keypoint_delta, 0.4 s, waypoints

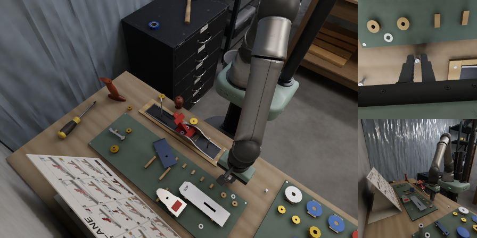R 200 794 304, 0 100 0, -78 0 63, 12. Base. Camera 1639, 2 82 57, 100 -3 0

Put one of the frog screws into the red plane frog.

R500500500497500503504500497 B500500500
